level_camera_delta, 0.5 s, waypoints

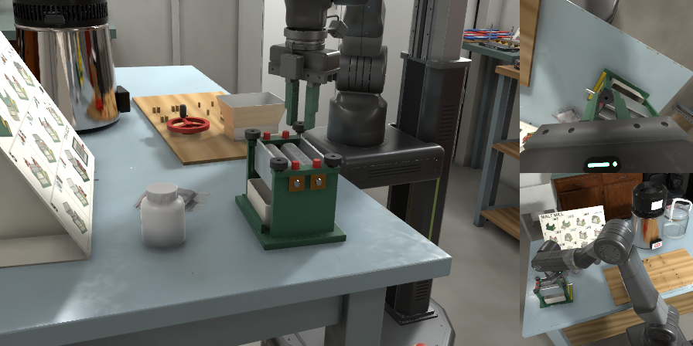R 76 276 960, 0 100 0, 78 0 -62, 25. Base. Camera 1256, 1 36 93, 100 -3 0

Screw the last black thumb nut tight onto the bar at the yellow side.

R500503501500500500475 B500500500
